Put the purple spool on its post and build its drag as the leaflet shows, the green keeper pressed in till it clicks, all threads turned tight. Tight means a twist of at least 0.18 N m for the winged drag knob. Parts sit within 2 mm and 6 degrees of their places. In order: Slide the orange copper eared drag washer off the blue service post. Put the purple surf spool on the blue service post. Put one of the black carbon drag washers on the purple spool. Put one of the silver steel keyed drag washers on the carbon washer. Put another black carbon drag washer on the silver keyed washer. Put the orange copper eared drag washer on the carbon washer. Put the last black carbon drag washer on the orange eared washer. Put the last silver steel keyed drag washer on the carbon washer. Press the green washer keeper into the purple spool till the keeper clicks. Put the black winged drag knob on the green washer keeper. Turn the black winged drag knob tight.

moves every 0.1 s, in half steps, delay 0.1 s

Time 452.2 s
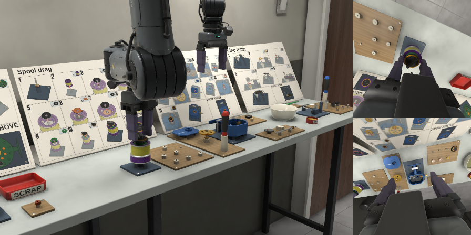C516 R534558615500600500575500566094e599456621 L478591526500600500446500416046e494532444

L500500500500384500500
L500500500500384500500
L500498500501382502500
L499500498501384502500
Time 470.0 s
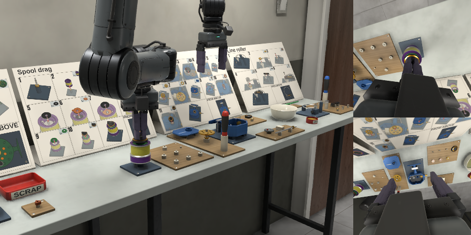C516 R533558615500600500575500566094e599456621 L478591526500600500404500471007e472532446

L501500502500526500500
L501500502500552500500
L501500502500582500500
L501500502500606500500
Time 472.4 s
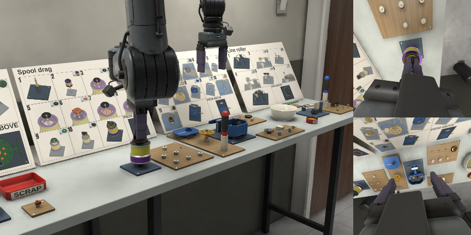C516 R534558616500600500575500566094e599456621 L478591526500600501524501403007e491531440

L499498498498616501500
L499498498498616501500e520502535
L499498498500616500500
L499498498500614500500e506502510
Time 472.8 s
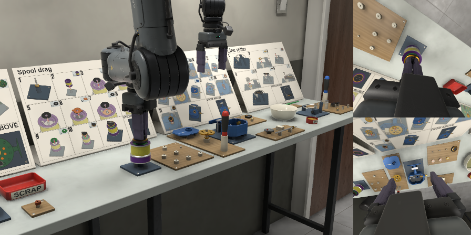C516 R534558616500600500575500566094e599456621 L478591526501600500440500420007e495532446

L500498500500592500500e495500494
L500498500500566500500
L500500500500536500500
hold
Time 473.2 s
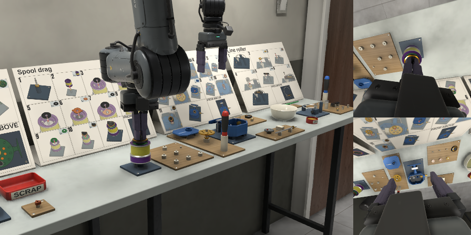C516 R533558615500600500575500566094e599456621 L478591526500600500404500471007e495532447

hold
L501500502500500500539
hold
hold
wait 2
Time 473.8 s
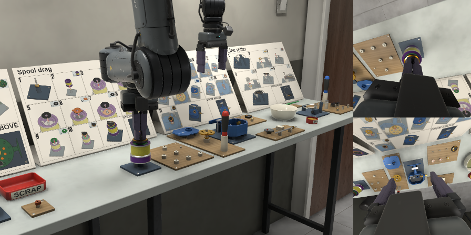C516 R533558615500600500575500566094e599456621 L478591526500600500404500473012e495532448

hold
hold
hold
L499498498500496500500
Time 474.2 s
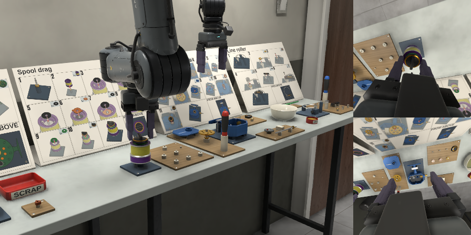C516 R534558615500600500575500566094e599456621 L478591526500600500404500472046e495532448

L499498498500474500500
L500500500500448500500
L500502500500418500500
L500500500501394502500
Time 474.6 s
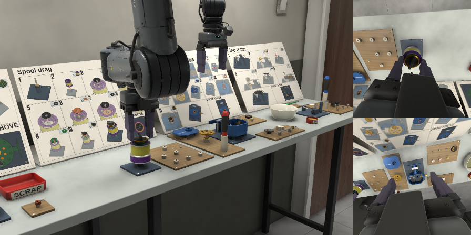C516 R534558615500600500575500566094e599456621 L478591526500600500416500446046e495532447

L500500500501384502500
L500500500500384500500
L500500500500384500500
L503500500500384500500
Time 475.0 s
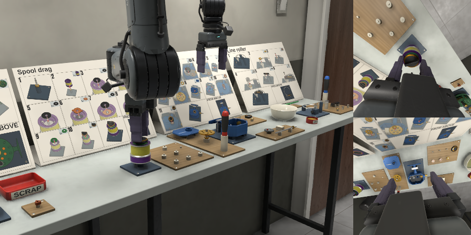C516 R534558615500600500575500566094e599456621 L478591526500600500488500401046e491531441

L500500500500384500500
L500500500500384500500
L500500500501384502500
L500500500501384502500
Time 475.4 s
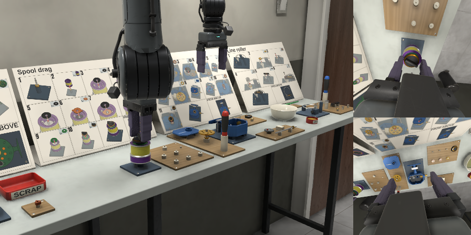C516 R534558615500600500575500566094e599456621 L478591526500600500570500428046e488530437

L499500498500384500500
L500500500500382500500
L500500500500384500500
L500500500500384500500
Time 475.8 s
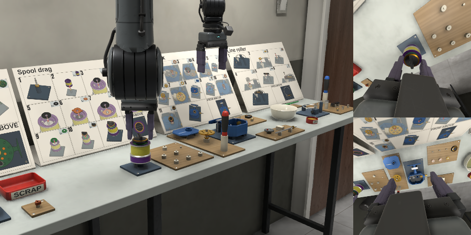C516 R534558615500600500575500566094e599456621 L478591526500600500600500510046e484530435

L500498500500384500500
L500500500500384500500
L500500500500382500500
L500500500500384500500
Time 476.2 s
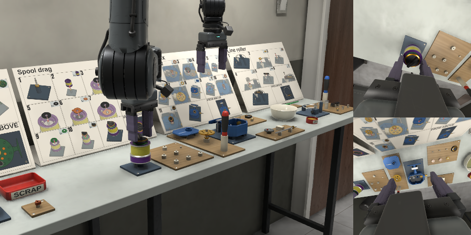C516 R534558615500600500575500566094e599456621 L478591526500600500555500584046e481530436

L500500500500384500500
L500500500500384500500
L500500500500384500500
L498500501500382500500
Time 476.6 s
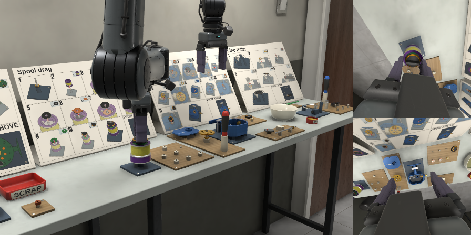C516 R534558615500600500575500566094e599456621 L478591526500600500469500595046e478531439

L500500500499384498500
L501500502499384498478
L501500502498384501500
L500500500498388501500e482502510
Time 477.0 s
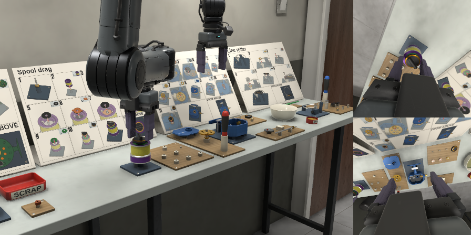C516 R534558615500600500575500566094e599456621 L478591526501600500406501534046e475532444

L499500498500408500500e499500496
L500500497500434500473
L500500500500464500500
hold
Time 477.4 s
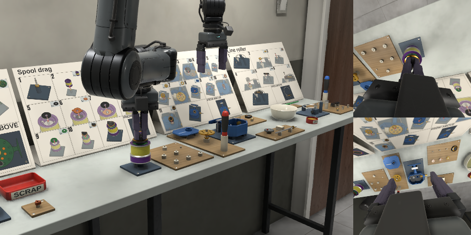C516 R534558615500600500575500566094e599456621 L478591525500600500404500474008e472532446

hold
L501500502500506500500
L501500502500526500500
L501502502500550500500
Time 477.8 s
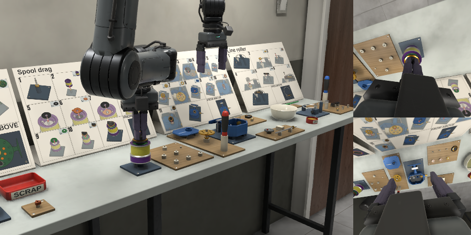C516 R533558615500600500575500566094e599456621 L478591525500600500403500476007e472532446

L501502502500580500500
L501502502500604500500
L503502503500614500500
L504500502500616500500
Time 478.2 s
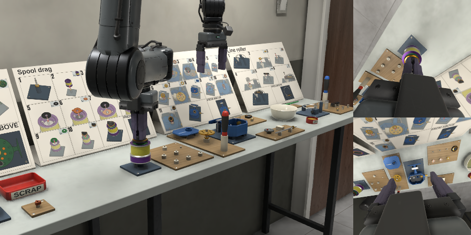C516 R533558615500600500575500566094e599456621 L477591525500600500408500540007e475532443

L504500502500616500500
L506500500500614500500
L506500500500616500500
L507500499500616500500
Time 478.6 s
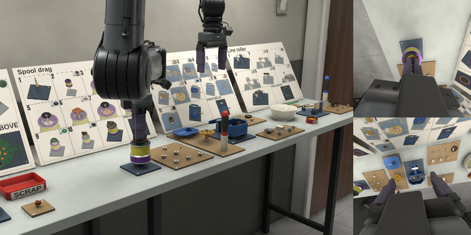C516 R533558615500600500575500566094e599456621 L477591526500600500471500596007e479531438

L507500499500616500500
L506500498500616500500
L507500496500616500500
L506500495500614500500
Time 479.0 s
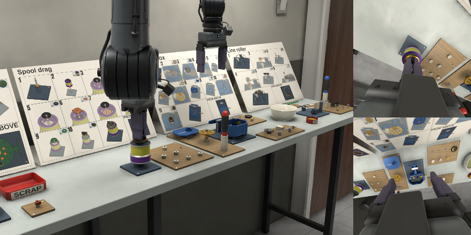C516 R533558616500600500575500566094e599456621 L477591526500600500556500583007e482531436

L506500495500616500500
L505500493498616501500
L505500493500616500500
L502500493500616500500
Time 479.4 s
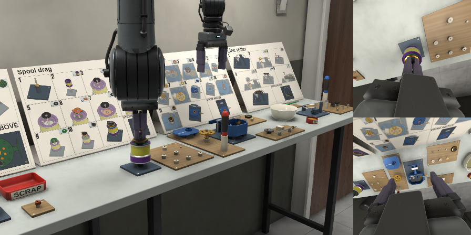C516 R533558616500600500575500566094e599456621 L477591527500600500599500510007e485531436

L502500493500616500500
L500500494500614500500
L500500494500614500500
L498500494500614500500
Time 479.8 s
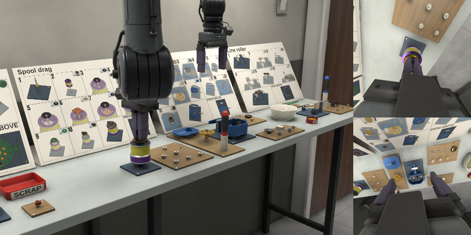C516 R534558616500600500575500566094e599456621 L478591526500600500572500430007e488531438

L498500494500616500500
L497500497500616500500
L497500497500616500500e519504531
L497500497500614500500
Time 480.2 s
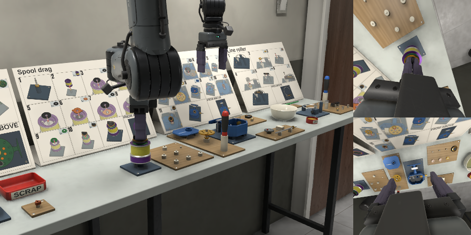C516 R534558615500600500575500566094e599456621 L478591526500600500492500400007e492531442

L496500498500614500500
L497500500500614500500e508502515
L497500500500594500500
L498500501500568500500e501500504
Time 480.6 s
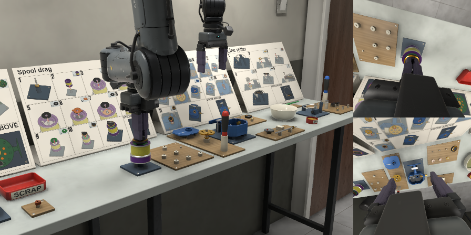C516 R534558615500600500575500566094e599456621 L478591526500600500421500438007e495532447

L498500501500540500500
hold
hold
L500500503500504500539
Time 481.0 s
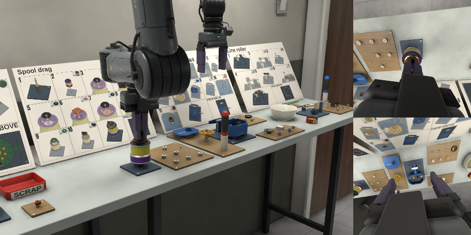C516 R534558615500600500575500566094e599456621 L478591525500600500410500457007e495532447

hold
hold
hold
hold
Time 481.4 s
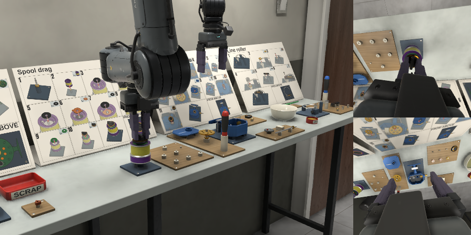C516 R534558615500600500575500566094e599456621 L478591526500600500409500458027e495532447

hold
L500496500
L500476500
L503452497500500500524e565488504
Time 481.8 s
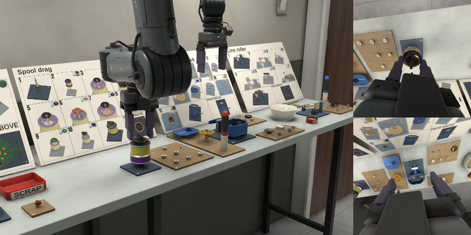C516 R533558615500600500575500566094e599456621 L478590526500600500409500459046e496532448

L524430487e580480494
L539420474e574474478
L543436473e542480463
L538458477e513488460
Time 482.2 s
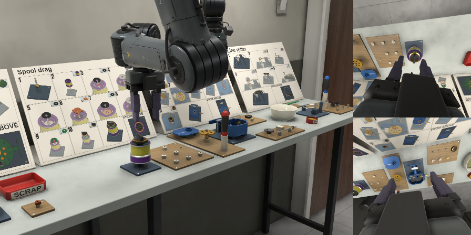C516 R534558615500600500575500566094e599456621 L483575522501600500409501458053e512527447

L522480486
hold
hold
hold
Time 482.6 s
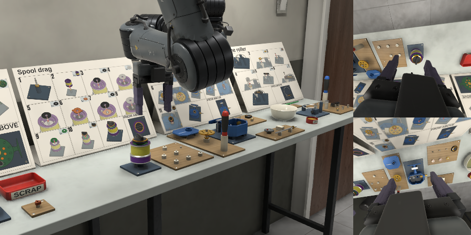C516 R534558615500600500575500566094e599456621 L487571520500600500409500459070e514526441

hold
hold
hold
hold
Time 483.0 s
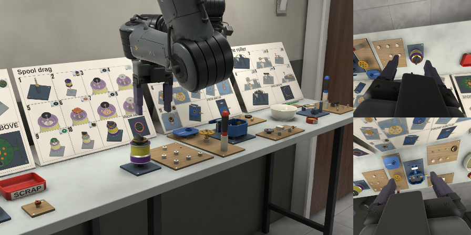C516 R534558615500600500575500566094e599456621 L487571520500600500409500459070e514526441

hold
hold
hold
hold
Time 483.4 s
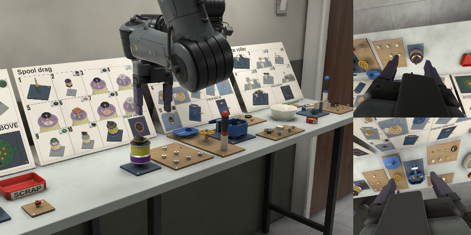C516 R534558615500600500575500566094e599456621 L487571520500600500409500459070e514526441

done
